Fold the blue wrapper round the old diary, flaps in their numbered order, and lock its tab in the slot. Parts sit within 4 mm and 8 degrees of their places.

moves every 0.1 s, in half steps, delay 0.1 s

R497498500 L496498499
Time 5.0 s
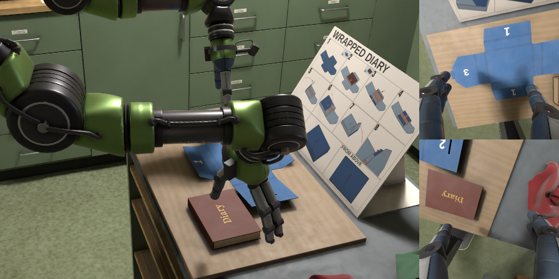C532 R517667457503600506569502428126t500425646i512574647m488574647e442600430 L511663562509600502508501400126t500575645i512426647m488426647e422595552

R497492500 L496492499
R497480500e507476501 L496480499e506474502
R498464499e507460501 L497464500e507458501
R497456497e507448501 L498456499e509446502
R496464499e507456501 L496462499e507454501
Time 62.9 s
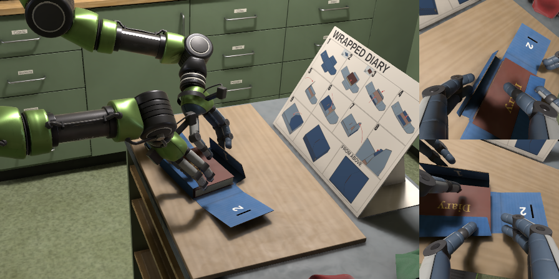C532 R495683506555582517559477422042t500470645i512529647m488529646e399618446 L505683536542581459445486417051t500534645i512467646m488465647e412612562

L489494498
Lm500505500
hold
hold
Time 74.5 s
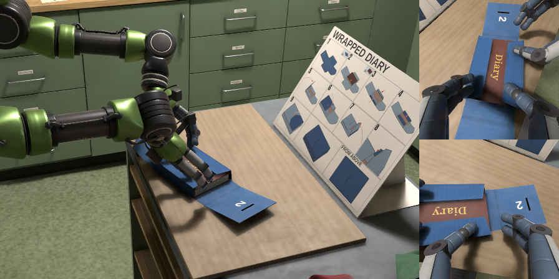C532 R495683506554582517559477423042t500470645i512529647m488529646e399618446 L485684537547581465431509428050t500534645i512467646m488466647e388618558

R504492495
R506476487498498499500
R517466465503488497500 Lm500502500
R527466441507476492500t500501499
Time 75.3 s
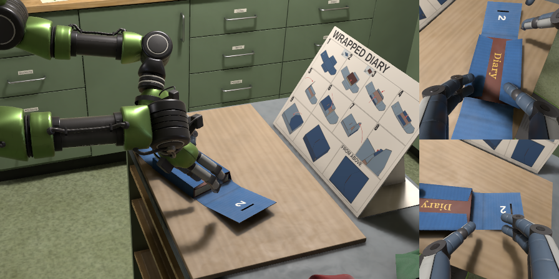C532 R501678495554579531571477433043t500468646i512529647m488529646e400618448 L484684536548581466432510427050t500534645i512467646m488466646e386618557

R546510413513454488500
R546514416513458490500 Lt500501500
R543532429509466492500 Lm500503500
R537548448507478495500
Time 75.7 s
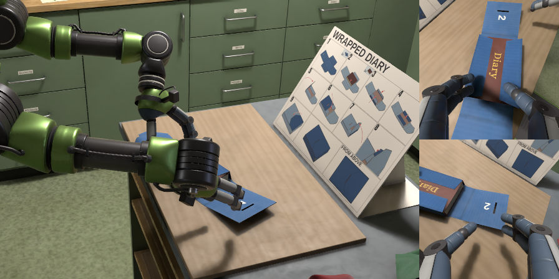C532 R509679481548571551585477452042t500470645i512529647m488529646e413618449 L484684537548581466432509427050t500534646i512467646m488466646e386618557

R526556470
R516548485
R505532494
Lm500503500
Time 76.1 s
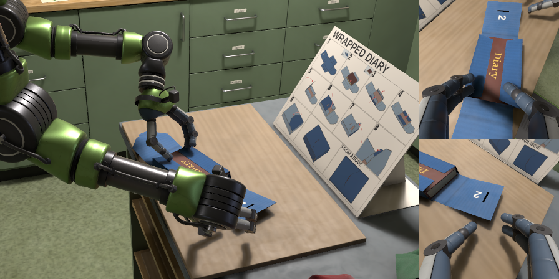C532 R515688474544568558589476460042t500470645i512529647m488529646e425616447 L484684536547581466432509427050t500534646i512467646m488466646e386618557

Lm500504500
hold
hold
R509500511 L497506500
R518498518 L499506502
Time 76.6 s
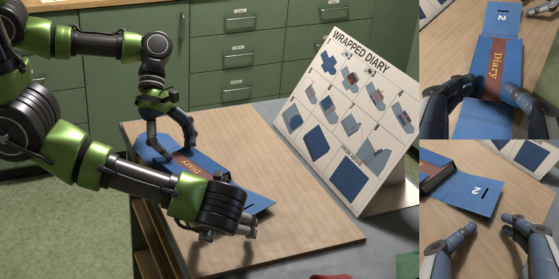C532 R515690473544568558589476460042t500470645i512529647m488529646e426616447 L484684536548581466432510427050t500534646i512467646m488466646e386618557

R526496528 Lt500501499
R525490529499500502500 L500506503
R515472531502500510500 L500506503m500504501
R504450535506500518500 L500506503m500503501
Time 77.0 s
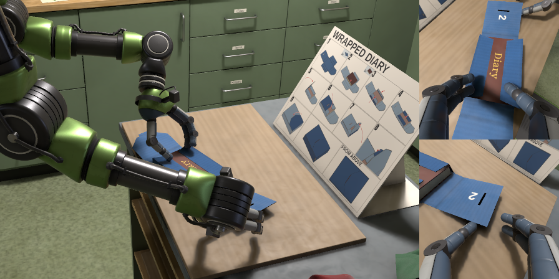C532 R519689477544569558589476460042t500470645i512529647m488529646e430615447 L484684537548581466432510427051t500535645i512467646m488467646e386618557

R487434539512502529500 L500506503t500499500
R475430544516504537500 L499506502t500499501m500501501
R464436551516506543500
R460446558515508544500 Lt500499501m500499501
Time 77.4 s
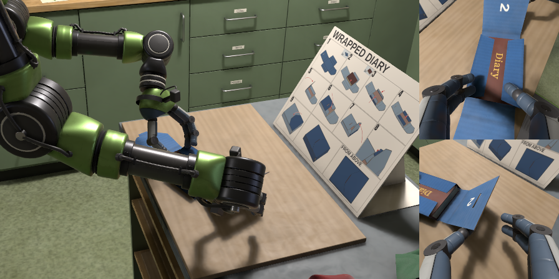C532 R518680483535571561590491458042t500470645i512529647m488529646e431615448 L485684537548581466432510427049t500535645i512467646m488470646e387618557

R455462567513512546500
R453478579515516544500 Lt500499500m500499501
R458498585514522541500 Lm500498501
R464516588514524539500
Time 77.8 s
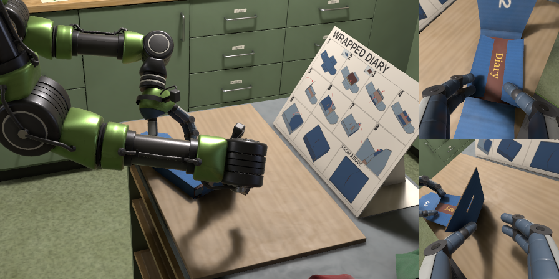C532 R511673494520573565586518453042t500470645i512529647m488529646e430615450 L485684537548581466432510427049t500534646i512467646m488469646e387618557

R472530581511526530500 Lm500497501
R479540574507526519500
R483544559499524504500 Lm500496501
R485546548490520494500
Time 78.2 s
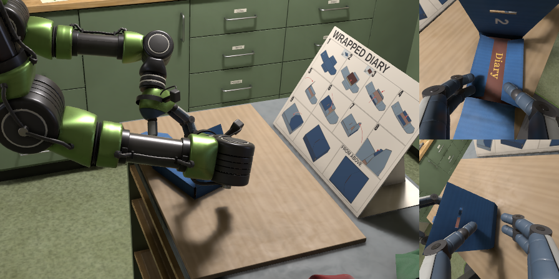C532 R506677508516573567573537443042t500470645i512529647m488529646e428616452 L485684537548581466432510427049t500534646i512467646m488469646e387618557

R487542534482514482500
R490534523478508476500 Lm500495501
R495526509483504480500
R500516500 L499504502m500495501
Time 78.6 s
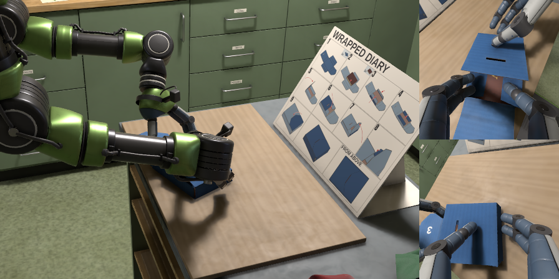C532 R504684515527576559569527433041t500470645i512529647m488529646e422617453 L485684537548581466432510427049t500533646i512467646m488469646e387618557

R501518496t500499501 L495492506t500501500m500495501
R505512497497500497500 L490480515499496502500m500495501
Rt500500501 L480468523497484500500
R501504498 L475464529494472500500t500501500m500501500
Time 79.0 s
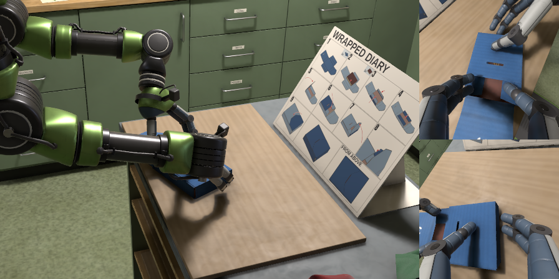C532 R504686515530577556570522432044t500468645i512529647m488529646e421617453 L484683538547582466432509427051t500534646i512467646m488464647e386618557

Rt500503501 L472474526493460499500m500503499
Rt500504500 L476484524493454499500
L478494523493452499500
Rt500504500 L480496523492450501500m500501500
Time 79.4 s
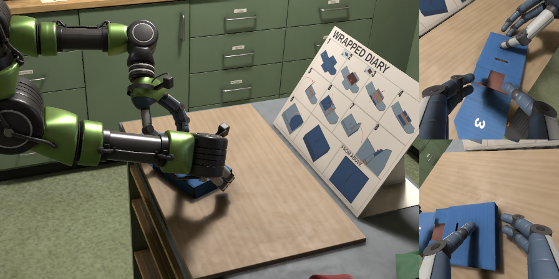C532 R504686515531577556570521432044t500468646i512529647m488529646e421617453 L480678543553581474448506415051t500534645i512467646m488466647e376618556

L480498523490450499500
Rt500504500 L480498520491450498500
Rt500505499 L479498521491452498500
L479498521493452499500
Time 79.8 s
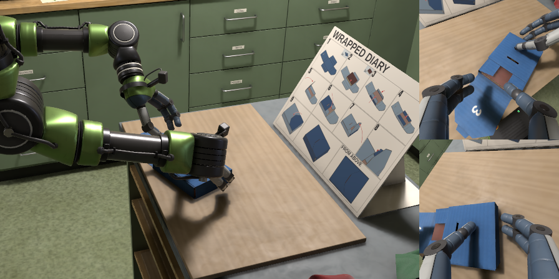C532 R504686515531577556570521432044t500468646i512529647m488529646e421617453 L477678547559580486475502403050t500534645i512467646m488467646e366617554

L479498521493452499500
Rt500505499 L480500520493450499500
Rt500506499 L480500520491450498500
L482498521491450498500
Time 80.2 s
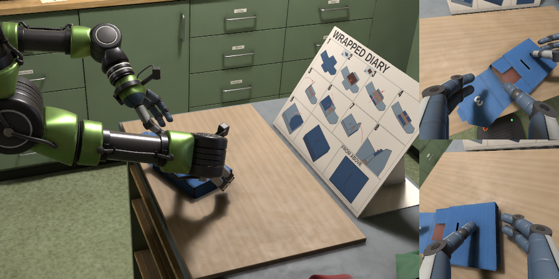C532 R504686515531577556570521432043t500469646i512529647m488529646e421617453 L474678551561579500503497400050t500534645i512467646m488467646e357616552

L479498521491452498500
L479498521493452499500
L482498521493452499500
L482498521493450499500
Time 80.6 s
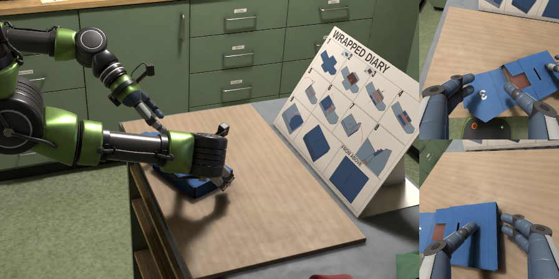C532 R504686515531577556570521432042t500470645i512529647m488529646e421617453 L471677555560579513531492405050t500534645i512467646m488467646e349613552

L482500521493450499500
L480502523493450499500
L479508524493452499500
L476514527493454499500
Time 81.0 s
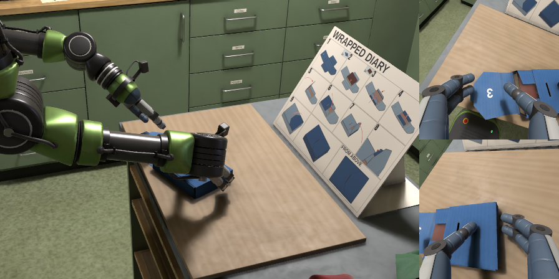C532 R504686515531577556570521432042t500470645i512529647m488529646e421617453 L467678559554580526557488419050t500534645i512467646m488467646e344612555

L476522524493466499500
Rt500504500 L482526521496478499500
L488520514
hold
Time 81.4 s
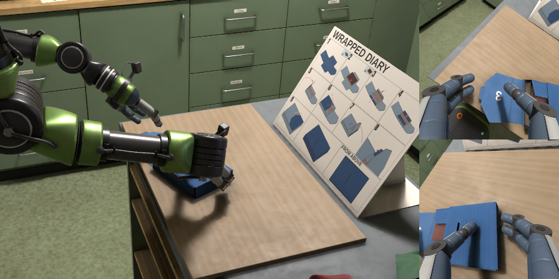C532 R504686515531577556570521432042t500470645i512529647m488529646e421617453 L464681563548581534573484434050t500534645i512467646m488467646e342611556

hold
hold
R501502498 L501508498t500496500i500504500m500504500
R501500498 L501514498t500493500i500507500m500507500
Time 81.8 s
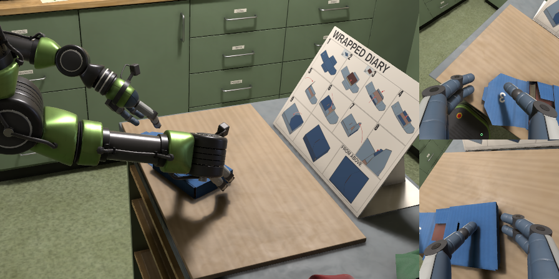C532 R504686515531577556570521432042t500470645i512529647m488529646e421617453 L463682564547581535574484435050t500534645i512467646m488467647e342611556

L504520498t500492498i500506499m500506499
R500500500 L504522498t500497500i500502500m500502500
R500502500 L501522498t500496500i500504500m500504500
R500504500t500502500 L500520497t500497501
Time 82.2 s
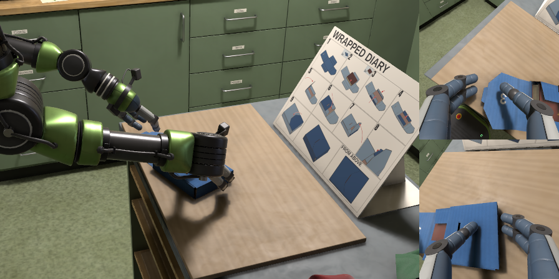C532 R504685515531577556570521432040t500472645i512529647m488529646e421617453 L464685564547581535574484435038t500527645i512472646m488472646e344612556

Rt500501500 L500516497i500504500m500504500
R500506500 L504512495502500501500t500490497i500508498m500508498
L507510492503500503500t500499500i500501500m500501500
Rt500500501 L509506489506500505500
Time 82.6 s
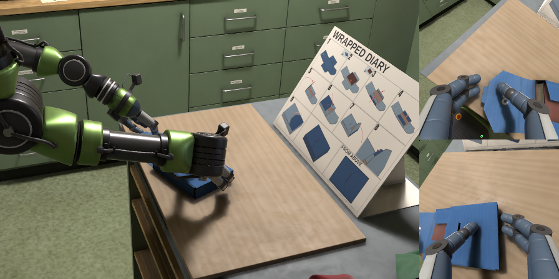C532 R504685515531577556570521432040t500472645i512529647m488529646e421617453 L464688564547581535575485435024t500520644i512479645m488479645e345612557

L509504489505500507500i500498501
L509502489506500508500
R500506500t500499500 L508500491514500517500t500501500
L508496491522500527500
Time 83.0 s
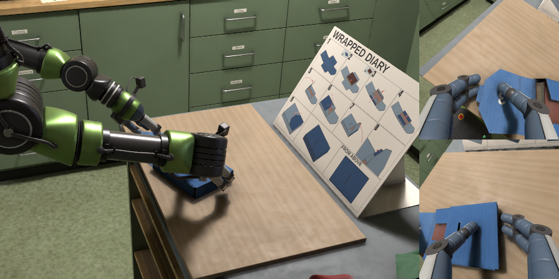C532 R505685515531577556570521432040t500471646i512529647m488529646e421617453 L466689562544581538575490435029t500523645i512477646m488477646e348613558

L509490492529500533500
Rt500499500 L508490494531498535500m500501500
L509492492528498532500
L509496492520498525500t500501501m500502500
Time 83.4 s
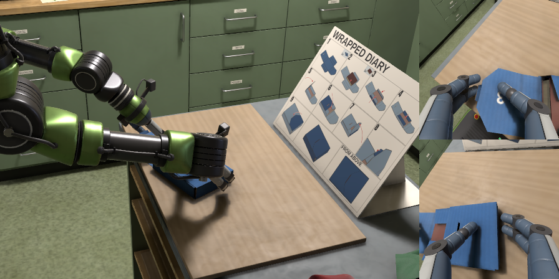C532 R505686515531577556570521432041t500471645i512529647m488529646e421617453 L467688561529581551575514435030t500523645i512477646m488475647e355615561

Rt500499501 L509498492514500517500
L507500492509500511500t500502501
L507500492506500508500m500504499
L507498492
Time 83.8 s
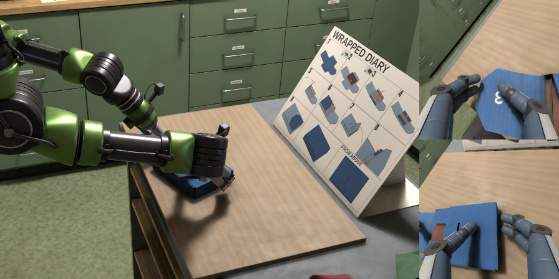C532 R505686515531577556570521432041t500470645i512529647m488529646e421617453 L468687560521578558573527437030t500523646i512477646m488475647e363617560

L504488495502500504500t500502500
L500478497502502501500m500504499
L487468497501508498500t500500499
Rt500499501 L471466494502516494500t500499500m500501500
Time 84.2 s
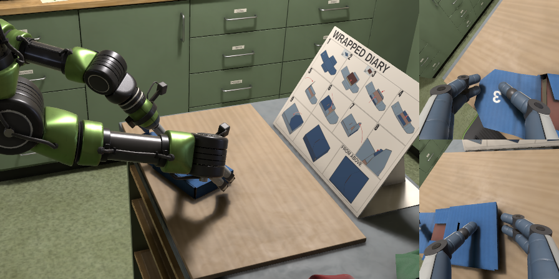C532 R505686514531577556570521432041t500470645i512529647m488529646e421617453 L469685559520578559572530437030t500525646i512477646m488478646e364617560

L454472489502528491500m500499500
L439482485503538487500
Rt500499500 L431490482505544485500m500498500
L428494483505548485500
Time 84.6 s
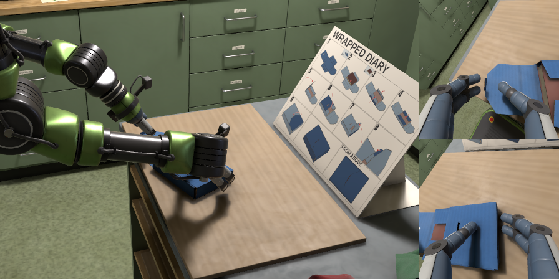C532 R505686514531577556570521432042t500470646i512529647m488529646e421617453 L461681557533576556562527426029t500524646i512477646m488478646e354615564

L431496482505548485500
L434502485503546484500
Rt500498501 L453524491503536487500
L472546499502526491500
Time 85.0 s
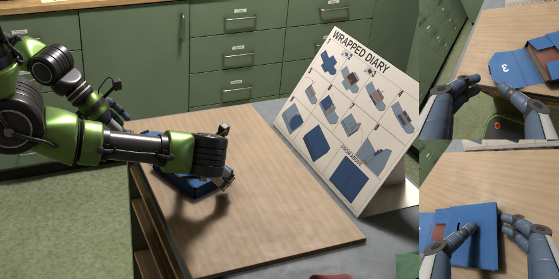C532 R505686515531577556570521432041t500470645i512529647m488529646e421617453 L450680553554571546542525413030t500524646i512477646m488477646e338608571

L492556506
L502548507500506497500
L505530504
hold
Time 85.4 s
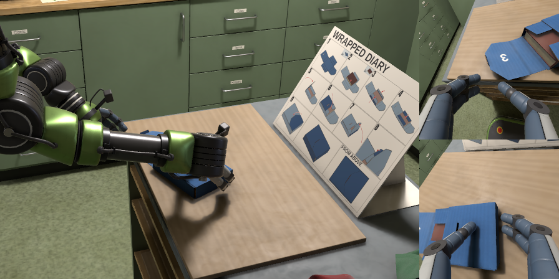C532 R505686515531577556570521432043t500469646i512529647m488529646e421617453 L449689554560568542535524410030t500524646i512477646m488477646e335607569

Rt500501500
L500502500
hold
Rt500501500 L500500500
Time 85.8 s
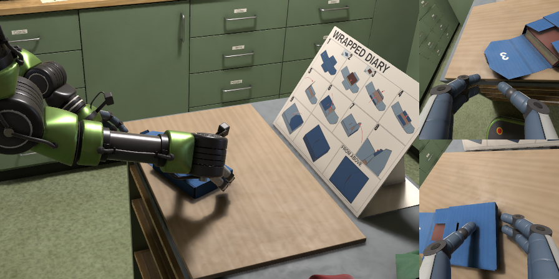C532 R505686515531577556570521432043t500469646i512529647m488529646e421617453 L449690554560568541535524409030t500524646i512477646m488477646e336607568

Rt500501500 L500486500
L500462500
Rt500502500 L517446499497498500500
L545440494494496500500
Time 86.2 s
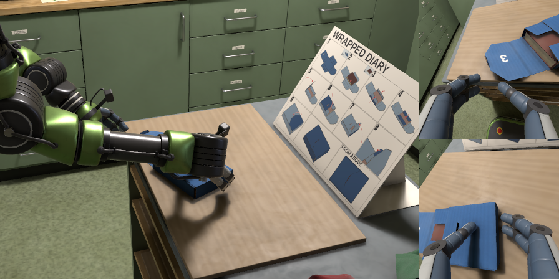C532 R505686515531577556570521432043t500469645i512529647m488529646e421617453 L449687554560568541535524409030t500524646i512477646m488477646e335607568

L580450490490492502500
L610468486486490501500
L628482483482486503500
L636490483482486503500
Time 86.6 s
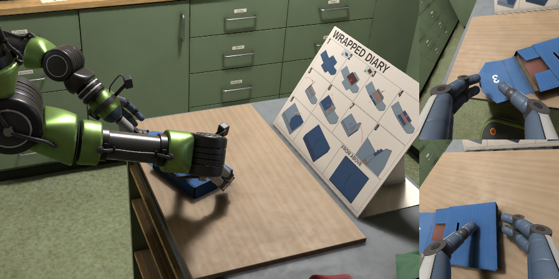C532 R504686515531577556570521432042t500469645i512529647m488529646e421617453 L462679553558571540539519410030t500524646i512477646m488477646e341610565

Rt500502500 L628498483485488503500
L611510485487492502500
L584520488492494501500
Rt500503500 L558526491
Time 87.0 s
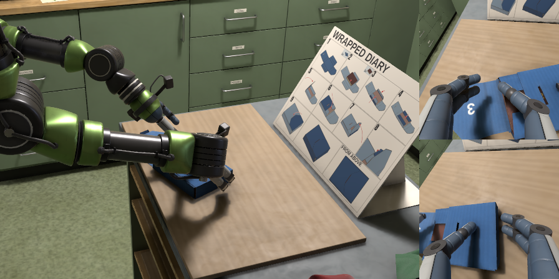C532 R505686515531577556570521432043t500469645i512529647m488529646e421617453 L483680550554576537545512411030t500524646i512477646m488477646e360616559

L532528493
L514526496
Rt500504500 L503520500
L500514503
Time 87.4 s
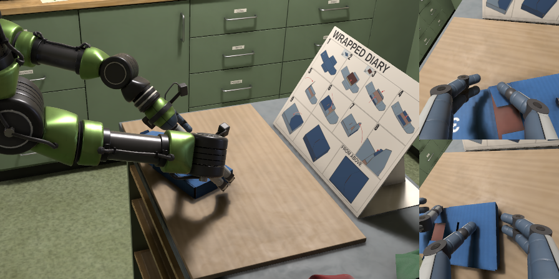C532 R505686515531577556570521432042t500469645i512529647m488529646e421617453 L490684548554576537546510412028t500522645i512477646m488477646e369618558

L500512506t500503501
L502512507t500504501
L499504507
L498492506t500505501
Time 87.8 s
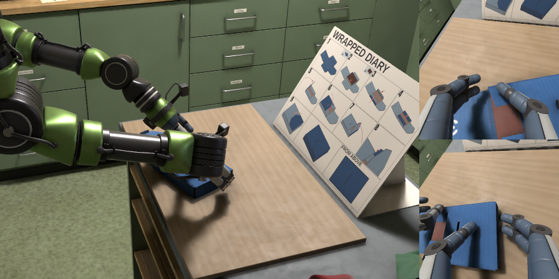C532 R504686515531577556570521432042t500470646i512529647m488529646e421617453 L490684549554576536546509412027t500521644i512477646m488477646e370618558

L479478506503502503500t500506502
L449468507507504501500
L413468506511508499500t500500501
L377480508514510499500t500498499
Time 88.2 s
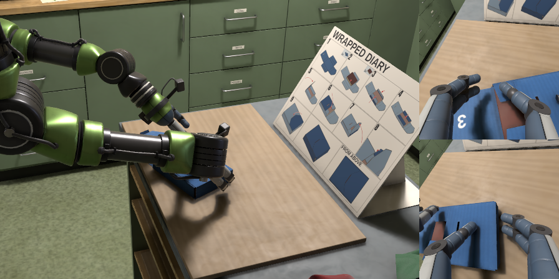C532 R505686515530577556570522432042t500470646i512529647m488529646e421617453 L486680550554576537544512411033t500527646i512477646m488477646e366617558

L356490508517512499500
L347496508517512499500
L357508509515512497500
L379526512514510499500
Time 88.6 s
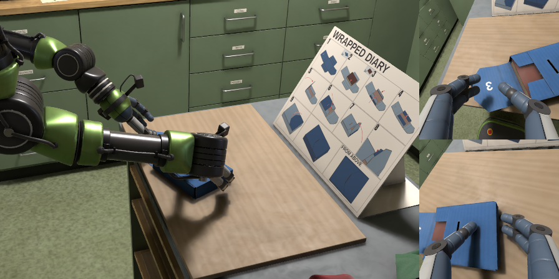C532 R504686515531577556570521432042t500470646i512529647m488529646e421617453 L462678551557572540538519410030t500524645i512477646m488477646e346612563

L414544513510506498500
L454558513
L482554511
L498540509
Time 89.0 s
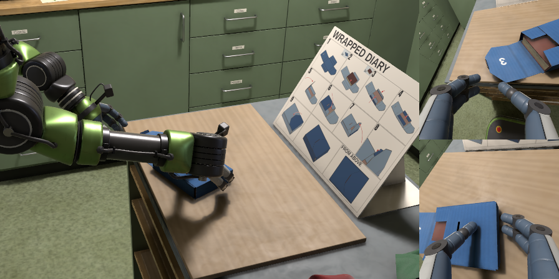C532 R504685515531577556570521432041t500470646i512529647m488529646e421617453 L449686554560569541535524410030t500524645i512477646m488477646e335607570

L502522504
L502510501
hold
hold
